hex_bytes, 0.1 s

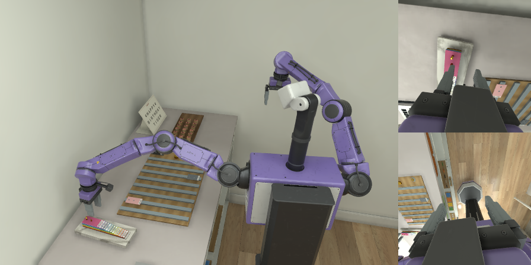R 385 729 1431, 0 100 0, 100 0 -9, 94. L -446 1058 1039, 0 100 0, 30 0 95, 47. Base. Camera 1998, 1 54 84, 100 -1 0

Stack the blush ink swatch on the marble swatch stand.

8008008008008008000007788FF8027FF7FB7D47FE800800800
